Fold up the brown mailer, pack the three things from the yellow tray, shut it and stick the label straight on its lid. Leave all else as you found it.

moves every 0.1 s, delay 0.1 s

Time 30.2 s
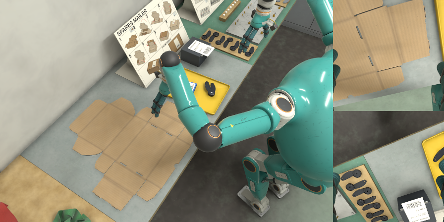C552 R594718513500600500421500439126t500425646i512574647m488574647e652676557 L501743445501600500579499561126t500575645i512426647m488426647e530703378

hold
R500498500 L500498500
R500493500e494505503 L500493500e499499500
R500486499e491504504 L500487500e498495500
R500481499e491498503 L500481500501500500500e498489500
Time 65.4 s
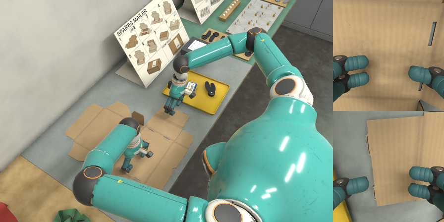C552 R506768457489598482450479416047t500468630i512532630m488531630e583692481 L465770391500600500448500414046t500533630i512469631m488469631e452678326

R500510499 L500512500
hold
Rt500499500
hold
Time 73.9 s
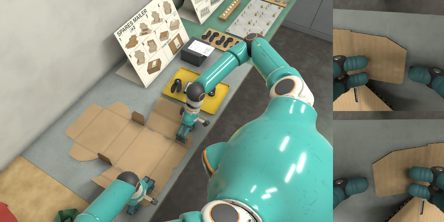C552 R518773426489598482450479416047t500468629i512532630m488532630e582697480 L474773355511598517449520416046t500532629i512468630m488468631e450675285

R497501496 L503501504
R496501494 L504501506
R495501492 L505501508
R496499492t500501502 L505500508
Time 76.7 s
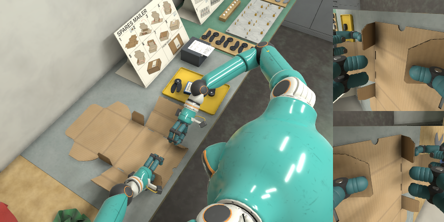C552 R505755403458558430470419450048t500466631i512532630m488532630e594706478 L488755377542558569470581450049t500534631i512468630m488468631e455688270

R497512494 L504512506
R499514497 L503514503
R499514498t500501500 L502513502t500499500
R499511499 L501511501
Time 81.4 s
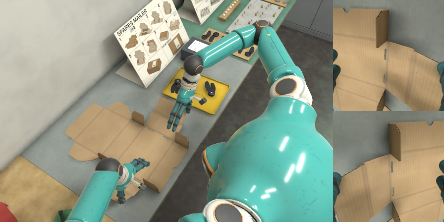C552 R511745428483594471451466420126t500426646i512574647m488574647e586684482 L469745360518594530452535419126t500575645i512426646m488426647e455661274

R500500499t500504500i500496500m500496500 L500501502499499499500t500496500i500505500m500504500
R500500496503500500500t500512500i500488500m500488500 L502502513499490495500t500488500i500512500m500512500
R500501493506500500500t500512500m500489500 L504503524498481491500t500488500i500512500m500512500
R500501492507501500500t500510499i500490499m500490499 L504503529498476488500t500490500i500511500m500511500
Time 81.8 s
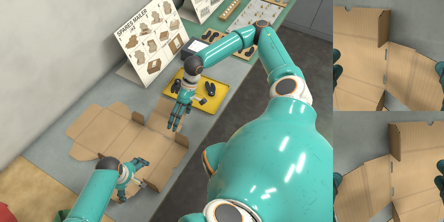C552 R511745428482594472451467419121t500430646i512568647m488568647e585684482 L469745362519593530458535417121t500570646i512432647m488432647e454662276

R500500492507501499500t500507499i500490499m500489499 L504503530498475487500t500493500i500511500m500511500
R500500492507500499500t500505500i500489500m500489500 L504503530498476488500t500495500i500512500m500511500
R499500492507500500500t500505500i500488500m500488500 L504503530499476488500t500495500i500511500m500511500e495503523
R500500492507501500500t500506500i500488500m500487500 L504503530499476488500t500493500i500511500m500511500e496502523
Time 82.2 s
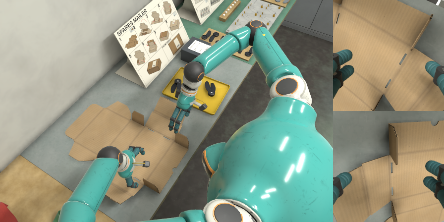C552 R511745425483597482451476416095t500442645i512554647m488554646e579684481 L471747375524591534497536407094t500558646i512447647m488447647e451665287

R500500492507501500500t500508500i500489500m500488500 L504503530498476488500t500492500i500512500m500511500e497503523
R500500491507501500500t500508500i500488500m500488500 L504503530498475488500t500491500i500511500m500512500e498504523
R500500491507500500500t500509500i500488500m500488500 L504504530499475488500t500491500i500505500m500505500e499503523
R500501492507500499500t500509500i500488500m500488500 L505504529499476487500t500491500i500504500m500505500
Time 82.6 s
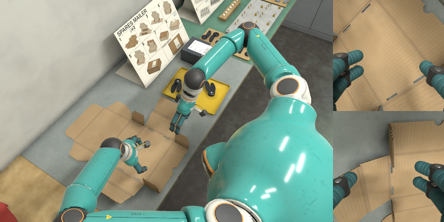C552 R511745421483598493450485415073t500450646i512540647m488539647e572684479 L472748388526587541537531412072t500550646i512461647m488460647e450666297

R500500492507501499500t500509500i500488500m500488500 L505503529498476487500t500491500
R500500491507501499500t500510500i500495500m500495500 L505503530498475488500t500501500m500502500
R500500492507500500500t500512500i500494500m500495500 L504503529498476489500t500495499i500507499m500507499
R500500494506500500500t500512500 L503502523499481490500i500501500m500501500e503496522
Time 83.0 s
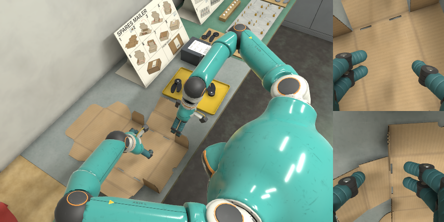C552 R511745418484599503449494414048t500461646i512527647m488526647e564684476 L474749401525584549570519431059t500541646i512464647m488464647e450667308

R500500496504501500500t500502500i500498500m500499500 L503502516499486493500t500493499i500504499m500504499e503496517
Rt500506498i500493498m500493498 L502500509500492497500t500498500i500498500m500497500e502497509
R500500499t500504500i500499500m500499500 Le501499503
Rt500507499i500496499m500496499 L500500500500500500500
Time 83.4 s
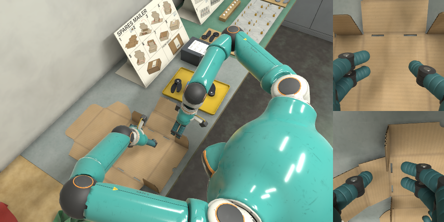C552 R511745416484598510448500415036t500470645i512523646m488523646e559684474 L475750409523582553585510448051t500536645i512468646m488468646e451666315

Rt500513497i500492498m500492498 Lm500499500
Rt500501501i500502501m500502501
R500501500t500500501i500499501m500499501 L500503500
R500507500501500502500t500501502i500499502m500499502 L500516500
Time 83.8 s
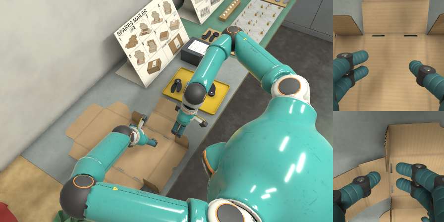C552 R511745416484598510448500415020t500481644i512518645m488518645e559684474 L475750409523582553585510448054t500536645i512466646m488465646e451666315

R501513499502500504500i500497500 L500530499e499516508
R501516499503500504500t500502499m500498499 L500537499e500520510
R500515500503499505500t500509497i500492498m500493498 L500535500i500499500e500521510
R501516499503500505500t500501500i500499500m500499500 L500527500e501516507
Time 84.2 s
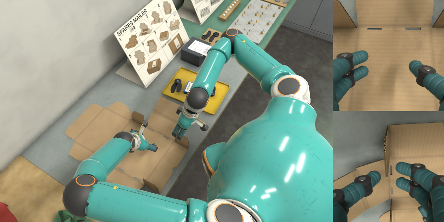C552 R511750416480597512448500414019t500481645i512517647m488517647e558688474 L475761409523582553585510448054t500536645i512466646m488465646e450672318

R501516499503500504500m500501501 L500518500e500511505
R500512499502500504500 L500508501e501505502
R501510500501500503500 L500508499500500499500e500505501
L499508499e500503502
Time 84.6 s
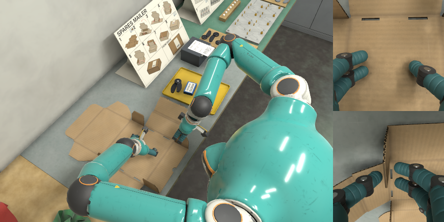C552 R511757416473595516448500414016t500483645i512516646m488516647e558693473 L475768409523581553585510448053t500535645i512465646m488465646e450677320

R500502500 Le500502503
R499500501 Lt500502501
Lm500500501
hold
Lt500503501
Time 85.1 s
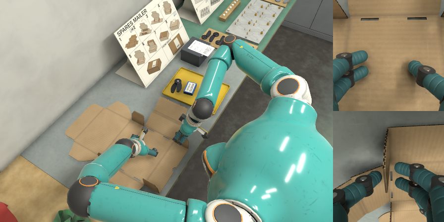C552 R511758416472595516448500414017t500482645i512516646m488516647e559694473 L475768409524581554585509448053t500535645i512465646m488465646e450677319

hold
R499499502 Lm500499501
hold
Lt500503502
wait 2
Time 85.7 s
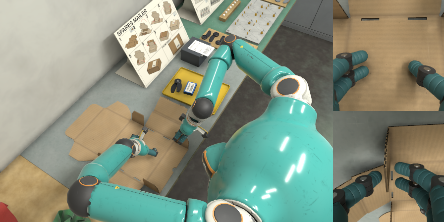C552 R511758416472595516448500414017t500482645i512516646m488516647e559694473 L475768409524581554585509448053t500535645i512465646m488466646e450677319

Rt500504500i500495500m500495500 Lt500504501m500498501
hold
Rt500505500i500495500m500494500
Rt500504500i500495500m500494500 Lt500505501
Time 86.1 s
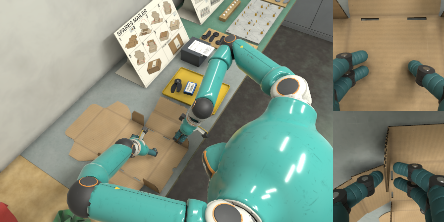C552 R511758416472595516448500414011t500485645i512513647m488513647e559694473 L475768409524581553585509448053t500535646i512465646m488465647e450677319

Rt500504500i500495500m500494500
Rt500504500i500495500m500494500
Rt500505500i500495500 Lm500497500
Rt500505498i500496498m500496498
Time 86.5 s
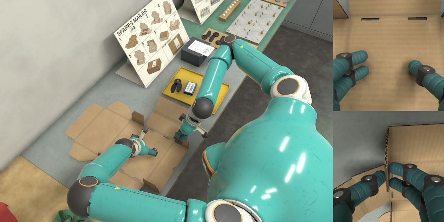C552 R511757416472595516448500414001t500489646i512508647m488507647e559694473 L475768409524581554585509448053t500536646i512465646m488466647e450677319

Rt500514493i500490495m500489494
Rt500522487i500483491m500482490
R498500502499500496500t500523486i500482490m500481490 Lt500506500
R496500503495500490500t500523486i500481490m500480490
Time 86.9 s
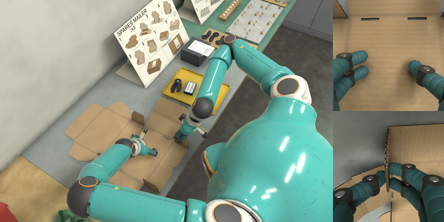C552 R511758416472595516448500414000t500491645i512506646m488506647e559694473 L475768409524581553585509448053t500535646i512465646m488465647e450677319

R493500504492500486500e497488500
R491500506491500484500 L500508499t500506501m500497501
R489501508490500483500m500481490 Lm500496501
R488502508490500483500
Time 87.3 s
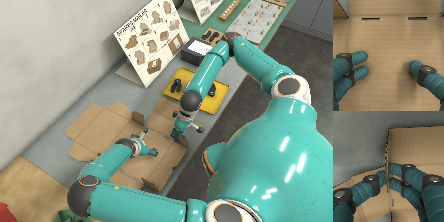C552 R509757417489599507448500414000t500492645i512506646m488505646e558690473 L475768409524581554585509448054t500536645i512465646m488466646e451677319

R487503508490500483500
R487504508490500484500
R487505509491500484500
R488506509491500483500 Lm500496501
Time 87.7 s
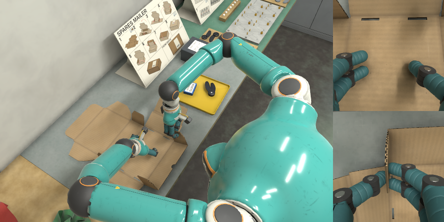C552 R505756419513599492449500414000t500492644i512506646m488505646e554690471 L475768409524581554585509448053t500536645i512465646m488465646e451677320

R488507509491500483500 L500497499
R488509509491500483500 L499478499t500507502
R489509508491500484500 L496460497503500501500t500503501
R490510507492500485500 L494455489508502500500t500497499m500502499
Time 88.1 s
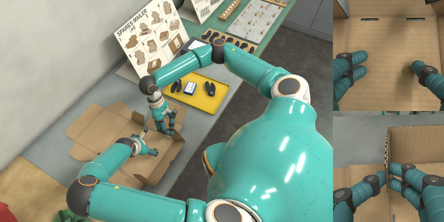C552 R500757423537590478449500414000t500492644i512506646m488505646e546694466 L475765409524581553585509448060t500541646i512465646m488462647e450674319

R490511507493500486500 L490460480514504498500t500495499
R490513507493500487500 L485466473520506497500
R490514506494500489500 L483472469523506498500m500501500
R492514505496499492500 L483479469522506498500t500499500e511544431
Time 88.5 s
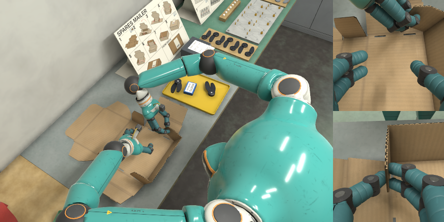C552 R496760425554577467448499415000t500492644i512506646m488506646e536699456 L472747402528569566583518447056t500538646i512465646m488464646e449674296

R494513505498499495500 L485484471521506498500t500499500e517546442
R495514505500499497500 L485492473521505498500e522551451
R496514505501499498500 L484498473521505498500e525552461
R496514504 L484503471522506497500e527553469
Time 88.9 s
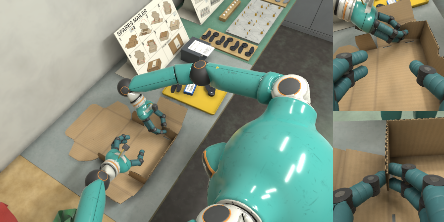C552 R493763426561570462448499415000t500492644i512506645m488506647e529702446 L466739390535546582578533447055t500537646i512465646m488464647e455693271

R497513503 L483504469524506497500e531557477
R498512503501500500500 L487511476520504497500e529554488
L493521488e521541499
Rt500522487i500483492m500479489 L499526498e514531505
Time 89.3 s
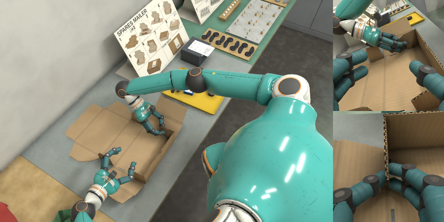C552 R491766428562569462448500415000t500492644i512506645m488506647e526704439 L460740378544518588575546453055t500537646i512465646m488464647e467714261

L500524501e512525506
L500520500e510519506
L499516500e508514505
L499510501
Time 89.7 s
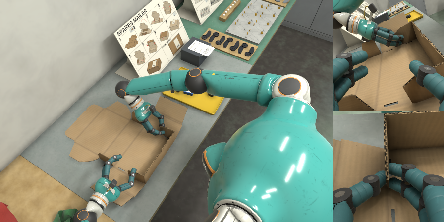C552 R491766428562569462448500415000t500492644i512506645m488506647e525704439 L460749377544516588576547454055t500537646i512465646m488465647e472725263

hold
L499506500
Lt500503500
hold
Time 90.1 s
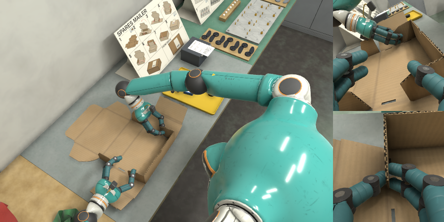C552 R491766428562569462448500415000t500492644i512506645m488506647e525704438 L460751377545515588576546454052t500534645i512465646m488464647e473727264

Lt500504500
Lt500505501
Lt500506501
Rt500521488i500484493
